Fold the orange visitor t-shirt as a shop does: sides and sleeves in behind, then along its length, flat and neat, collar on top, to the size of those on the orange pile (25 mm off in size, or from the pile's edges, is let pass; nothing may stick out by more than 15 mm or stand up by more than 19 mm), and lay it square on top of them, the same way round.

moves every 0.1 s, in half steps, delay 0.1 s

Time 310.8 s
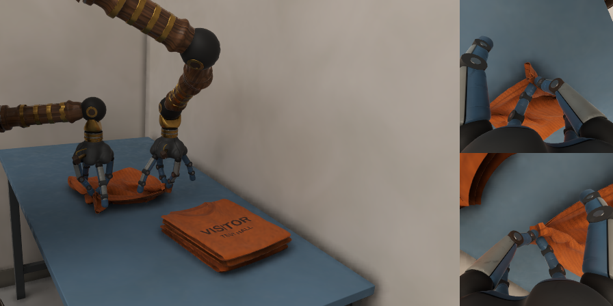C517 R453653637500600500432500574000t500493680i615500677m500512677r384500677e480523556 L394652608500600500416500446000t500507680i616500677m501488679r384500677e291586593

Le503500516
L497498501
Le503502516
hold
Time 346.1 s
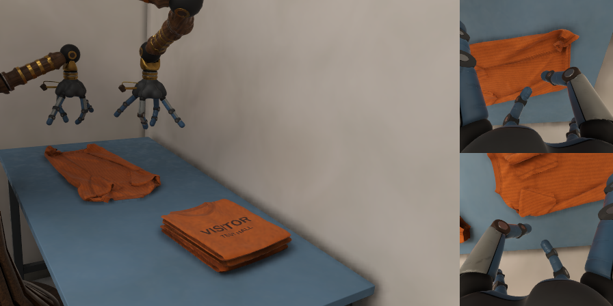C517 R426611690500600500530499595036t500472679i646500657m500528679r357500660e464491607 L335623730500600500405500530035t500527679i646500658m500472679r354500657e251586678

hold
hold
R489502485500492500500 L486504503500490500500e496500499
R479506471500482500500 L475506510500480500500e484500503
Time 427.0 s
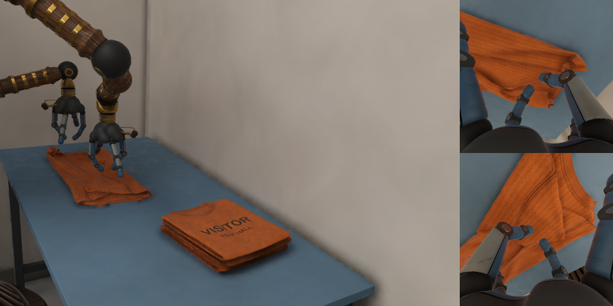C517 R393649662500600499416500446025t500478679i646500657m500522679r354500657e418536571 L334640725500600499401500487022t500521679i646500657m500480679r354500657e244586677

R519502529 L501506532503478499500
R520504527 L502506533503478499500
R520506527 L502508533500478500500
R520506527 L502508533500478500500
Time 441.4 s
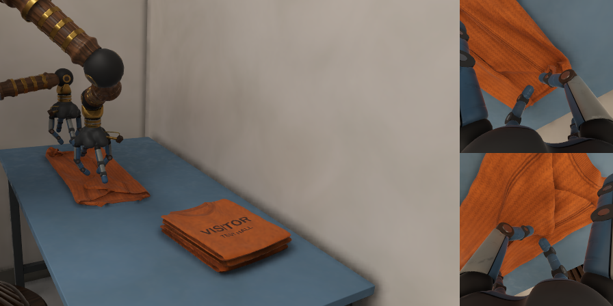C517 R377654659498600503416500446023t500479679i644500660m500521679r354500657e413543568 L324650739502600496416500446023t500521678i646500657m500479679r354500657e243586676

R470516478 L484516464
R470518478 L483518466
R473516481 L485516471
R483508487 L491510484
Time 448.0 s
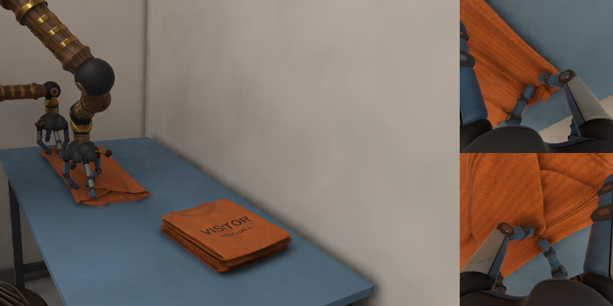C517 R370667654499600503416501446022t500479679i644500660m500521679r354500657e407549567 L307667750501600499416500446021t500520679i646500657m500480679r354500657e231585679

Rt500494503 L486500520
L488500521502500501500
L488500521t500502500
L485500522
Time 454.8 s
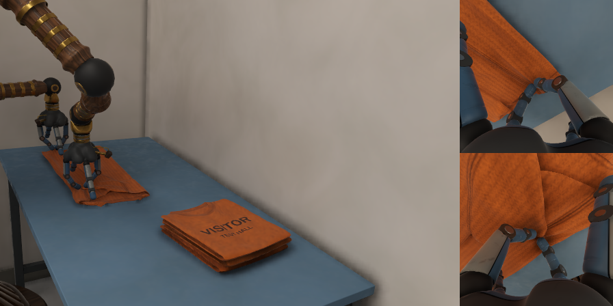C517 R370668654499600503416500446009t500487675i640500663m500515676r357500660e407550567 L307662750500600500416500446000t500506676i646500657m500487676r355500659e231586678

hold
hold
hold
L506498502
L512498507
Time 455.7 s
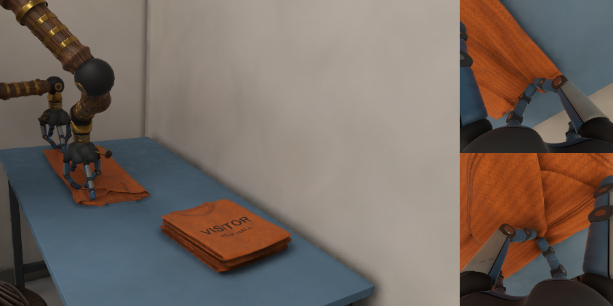C517 R370668654498600503416500446009t500487675i640500663m500515676r357500660e407550567 L310661752500600500416500446000t500506676i646500657m500487676r355500659e238586677

L512504509
L510508508502500501500
L512510507
L511512506
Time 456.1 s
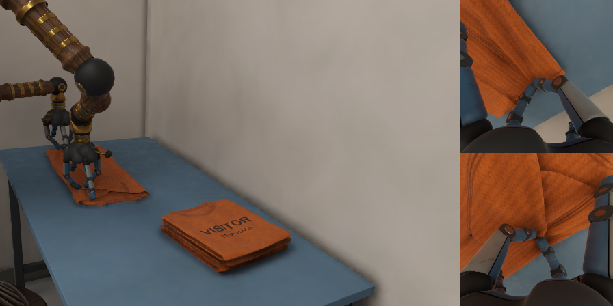C517 R370668654499600503416500446009t500487675i640500663m500515676r357500660e407550567 L313662754500600500416500446000t500506676i646500657m500487676r355500659e243586677

L505508504
hold
hold
L499486502
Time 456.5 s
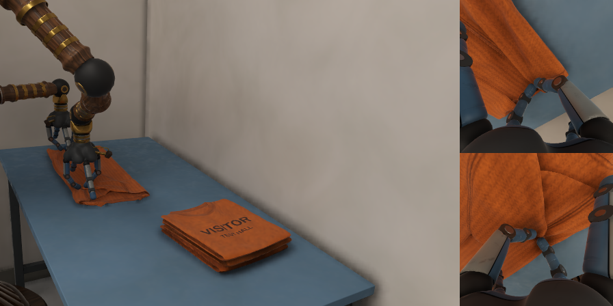C517 R370668654498600503416500446009t500487675i640500663m500515676r357500660e407550567 L314664755500600500416500446000t500506676i646500657m500487676r355500659e247586676

L501476503
L502476501
L500484500
L500492500
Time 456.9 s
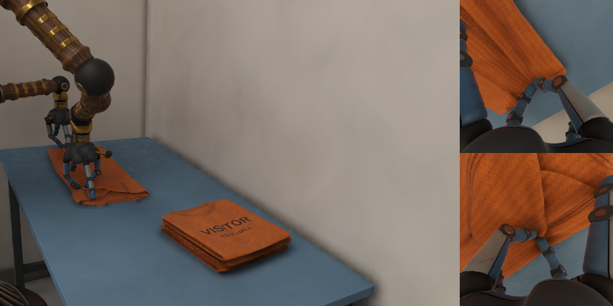C517 R370668654499600503416500446009t500487675i640500663m500515676r357500660e407550567 L315660756500600500416500446000t500506676i646500657m500487676r355500659e247586676

L498500499
L497506497
L495512496
L494512498
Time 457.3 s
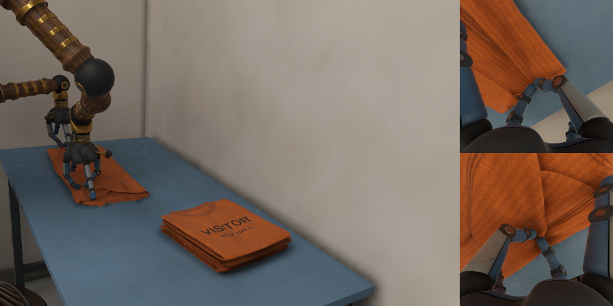C517 R370668654498600503416500446009t500487675i640500663m500515676r357500660e407550567 L315660756500600500416500446000t500506676i646500657m500487676r355500659e247586676

L493512497
L491512495
L491512495
L491512495
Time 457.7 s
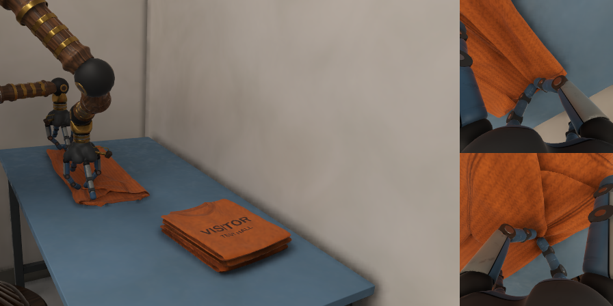C517 R370668654498600503416500446009t500487675i640500663m500515676r357500660e407550567 L313663755500600500416500446000t500506676i646500657m500487676r355500659e245586676

L492512493
L493508495
hold
hold
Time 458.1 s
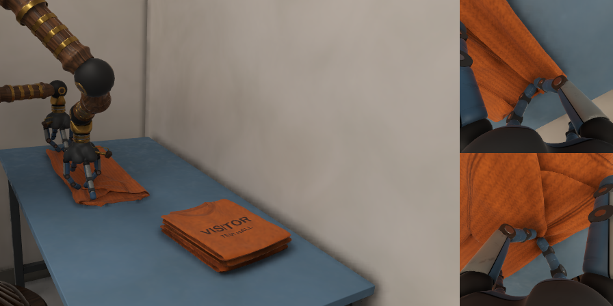C517 R370668654499600503416500446009t500487675i640500663m500515676r357500660e407550567 L312666754500600500416500446000t500506676i646500657m500487676r355500659e242586676

hold
Lt500511501m500491503
hold
Lt500514503
Lt500509502
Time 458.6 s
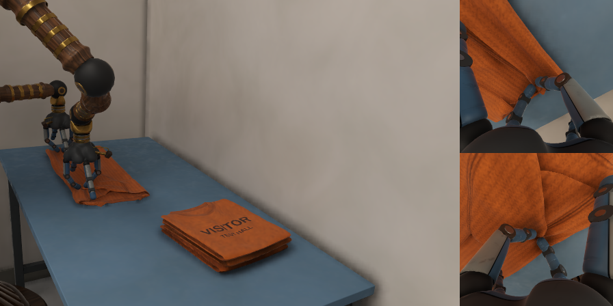C517 R370668654498600503416500446009t500487675i640500663m500515676r357500660e407550567 L312666754500600500416500446011t500513676i646500657m500482678r355500659e242586676

hold
Lt500502501m500499500
hold
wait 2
L499496497
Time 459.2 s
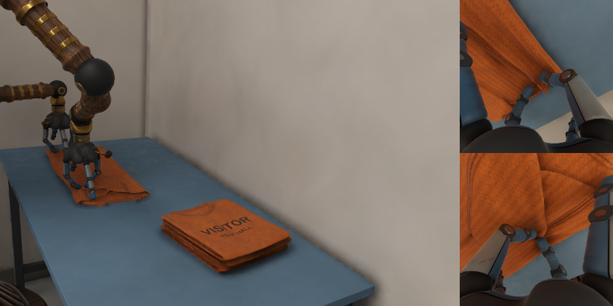C517 R370668654499600503416500446009t500487675i640500663m500515676r357500660e407550567 L312666754500600500416500446025t500522679i646500657m500478679r355500659e242586676

L499486497
L501478498
L503474499
L504476500
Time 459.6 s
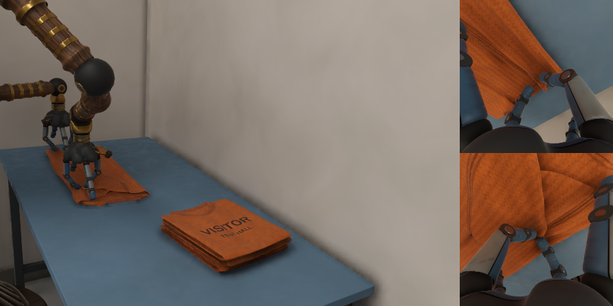C517 R370668654499600503416500446009t500487675i640500663m500515676r357500660e407550567 L312662754500600500416500446025t500522679i646500657m500478679r355500659e242586677

L510478497
L519480496
L534482496
L546484496
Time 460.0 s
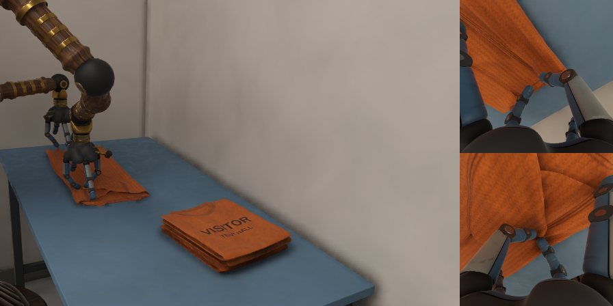C517 R370668654499600503416500446009t500487675i640500663m500515676r357500660e407550567 L317657753500600500416500446025t500522679i646500657m500478679r355500659e247586676

L549488495
L543494493
L536500495
L531508497
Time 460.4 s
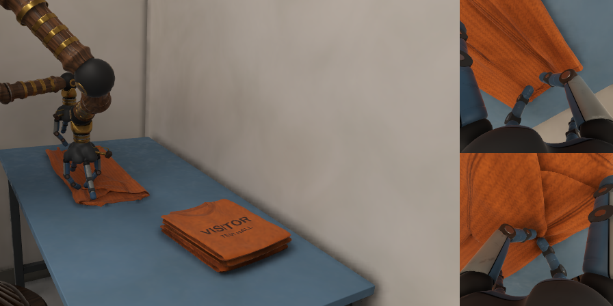C517 R370668654498600503416500446009t500487675i640500663m500515676r357500660e407550567 L327656752500600500416500446025t500522679i646500657m500478679r355500659e255586675

L529514496500500500500
L525518497e537494493
L511512498e524496494
L503502497
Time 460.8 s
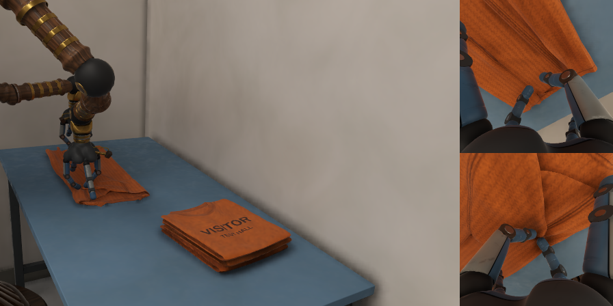C517 R370668654498600503416500446009t500487675i640500663m500515676r357500660e407550567 L333659752500600500416500446025t500522679i646500657m500478679r355500659e263585674

hold
hold
L499512504t500499500m500501500
L501524509t500496498i499500502m500506497r500500499
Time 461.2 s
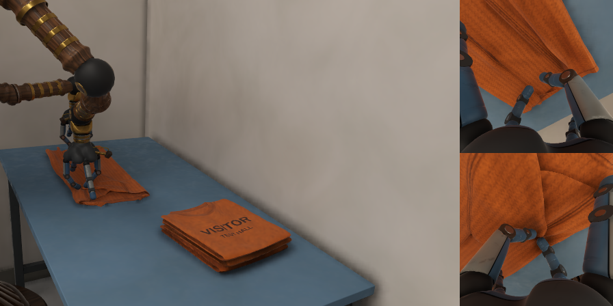C517 R370668654499600503416500446009t500487675i640500663m500515676r357500660e407550567 L333660752500600500416500446024t500522679i646500657m500478679r355500659e264585674

L498524510t500499500i501500500m500501500r499500498
L498520510r497500497
L496514511
L491510512r495500496
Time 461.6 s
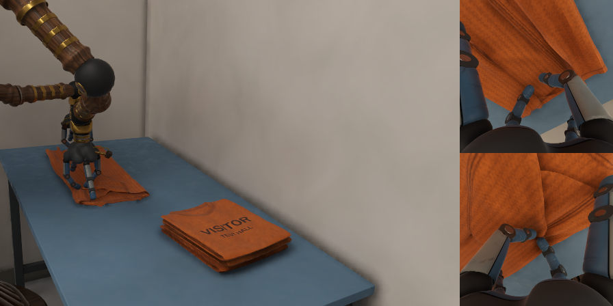C517 R370668654498600503416500446009t500487675i640500663m500515676r357500660e407550567 L333665754500600500416500446022t500521679i647500657m500480679r358500661e267584674

L491506514r495500496
L489504517r497500497
L487504518
L487502518r498500498
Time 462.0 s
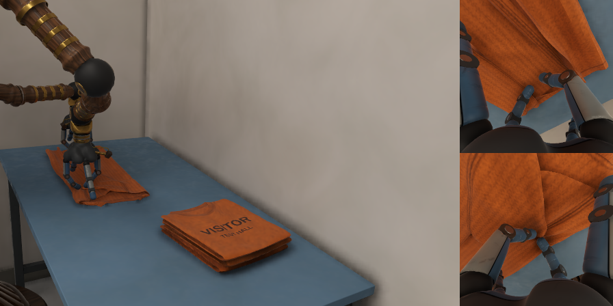C517 R370668654498600503416500446009t500487675i640500663m500515676r357500660e407550567 L331667758500600500416500446022t500521679i646500657m500479679r356500659e269584675

L486500520
L486500520
L484500520
L484500520
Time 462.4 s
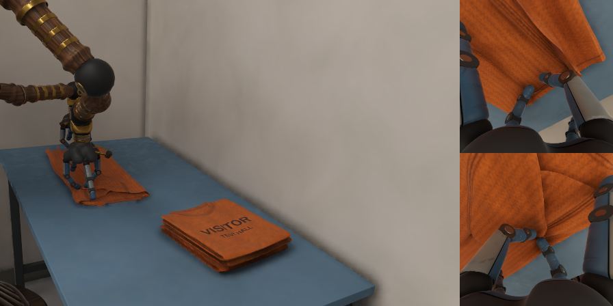C517 R370668654498600503416500446009t500487675i640500663m500515676r357500660e407550567 L328667763500600500416500446022t500521679i646500657m500479679r356500659e271583677

L484500520
L485500522
L485498522
L483498521
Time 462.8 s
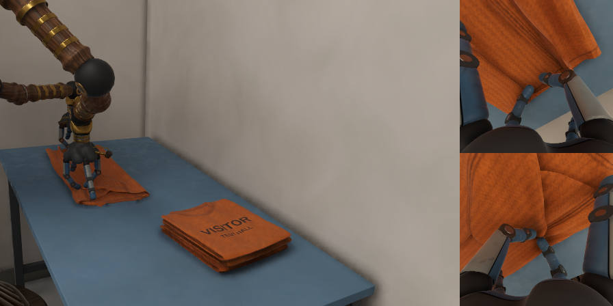C517 R370668654498600503416500446009t500487675i640500663m500515676r357500660e407550567 L325667767500600500416500446022t500521679i646500657m501479679r356500659e272582678

L484500520
L487500518
L487500517
L487498517e517494506
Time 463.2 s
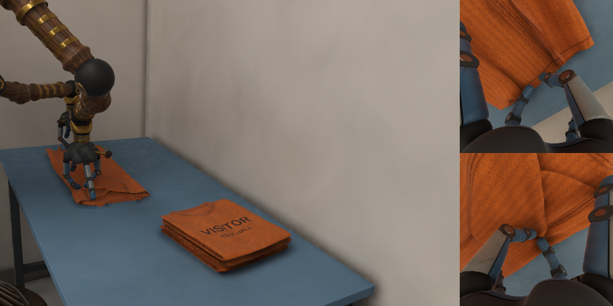C517 R370668654498600503416500446009t500487675i640500663m500515676r357500660e407550567 L322667772500600500416500446022t500521679i646500657m500479679r356500659e274582680

L488494515e517494506
L491490514
L491482512
L493478508
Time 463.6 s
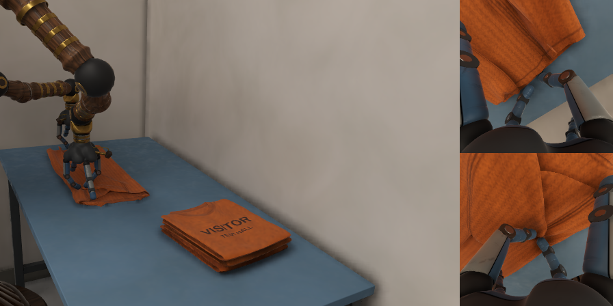C517 R370668654498600503416500446009t500487675i640500663m500515676r357500660e407550567 L320666775500600500416500446022t500521679i646500657m500479679r356500659e276581681

L494484504
hold
hold
hold
R500490500 L498482495t500505500m500494500
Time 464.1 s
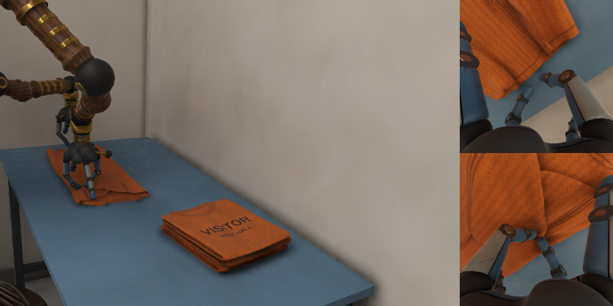C517 R370668654498600503416500446009t500487675i640500663m500515676r357500660e407550567 L319663776500600500416500446022t500521679i646500657m500479679r356500659e276581682

R500476500498500499500 L496464488500498500500t500506500
R501470498496502499500 L494460481
R498468499496504499500 L494464476500498500500
R500472500496504499500t500498501i503500497m500503501r497500497 L497468475500496500500
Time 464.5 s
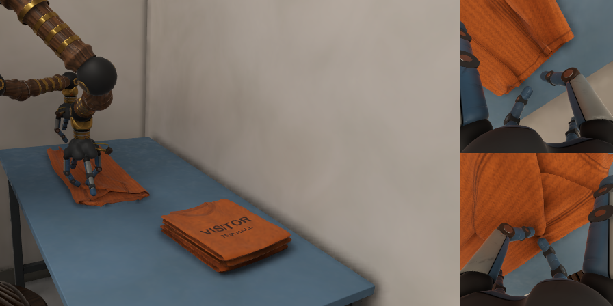C517 R370663654499600502416500446017t500482678i640500663m500518678r357500660e409548567 L319657774500600500416500445033t500526679i646500658m500474679r356500659e273582680

R503474499498504499500 L498474471498496499500
R511476500500508500500i506500494r497500498 L502476462498496499500
R515478499500512500500t500499500 L503478454498494499500
R522478500500514500500e497500484 L507478443498492499500
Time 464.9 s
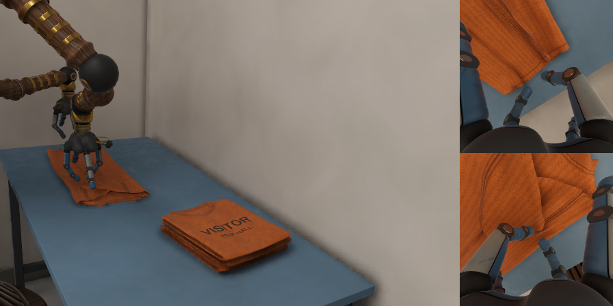C517 R372657654499600500413500452021t500480679i639500664m500520679r353500657e410546565 L319650766500600501418501442034t500527679i646500658m500474679r356500659e263585676

R530478499500518500500 L510478433498492499500
R539478500500524500500 L514478424498492499500
R545480500500526500500 L515480416498492499500
R549480501500528500500 L520482409498490499500
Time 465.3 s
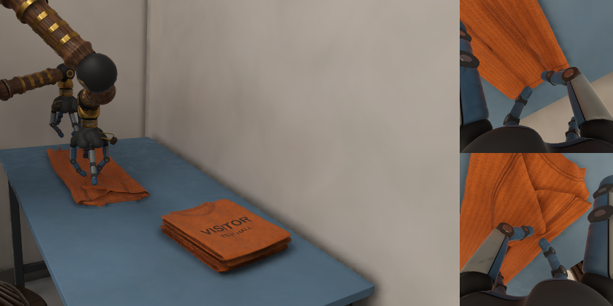C517 R380652654499600500406500466022t500479679i640500663m500521679r354500657e410545560 L322645750500600501423501437034t500527679i646500658m500474679r356500659e248586676

R553482501498530499500 L524482404496490499500
R558482500498532499500 L525484400496490499500
R556484500501534498500 L528486397498488499500e473498509
R556486500501534498500 L528486397498488499500e485498507
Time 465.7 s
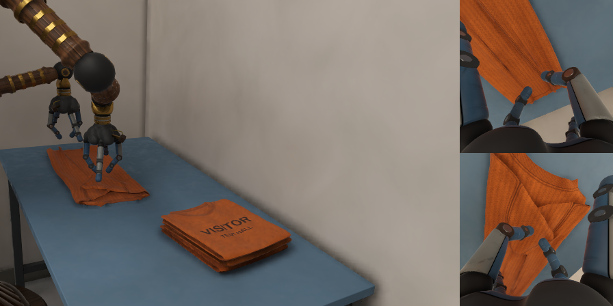C517 R391649654499600500401499486022t500479679i640500663m500521679r354500657e410545557 L327641732500600501427501431034t500527679i646500658m500474679r356500659e239586677

R555486502500534500500 L530488398496488499500e497500501
R551488502500532500500 L531490403496488499500
R549492501501532498500 L531492407498488499500
R542494501501530498500 L530496411497490501500
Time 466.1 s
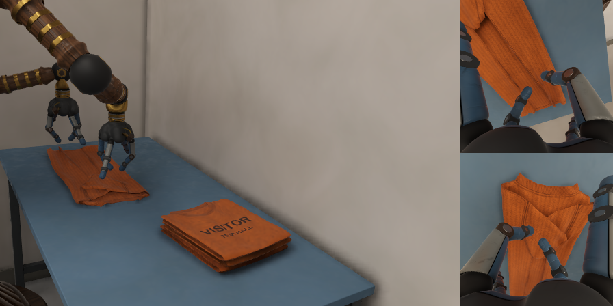C517 R403646654499600500401499513022t500479679i640500663m500521679r354500657e408546554 L334639709500600501434501425034t500527679i646500658m500474679r356500659e236586678

R538496502500528500500 L530498415497490501500
R535498503500528500500 L531498420498490499500
R534498500499530497500 L533500418498490499500
R534498500499530497500 L534500417498490499500
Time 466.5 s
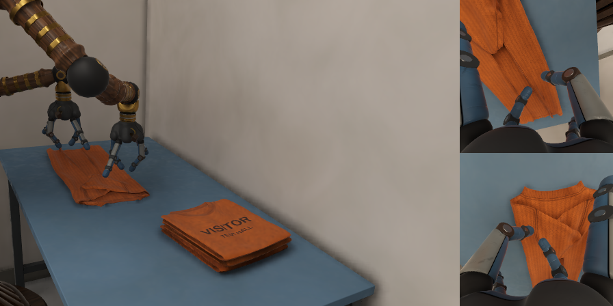C517 R413645655499600501406499535022t500479679i640500663m500521679r354500657e406548554 L342638690500600501441500419034t500527679i646500658m500474679r356500659e240586675

R533498502500530500500 L534500417498490499500
R531498503500530500500 L536502415499490497500
R533498502501532498500 L537502414499490497500
R533498502501532498500 L536502415500490500500
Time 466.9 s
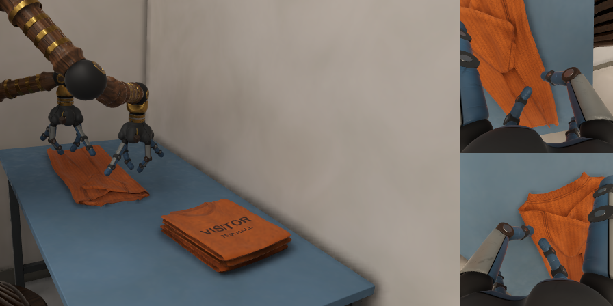C517 R422645655499600500419499559022t500479679i640500663m500521679r354500657e404551555 L351639669500600500449500414034t500527679i646500658m500474679r356500659e249587669

R530500501498530499500 L536502417500488500500
R527498502498528499500 L534504421498488499500
R526498504501528498500 L533504425498488499500
R523498502501528498500 L531502429499488497500
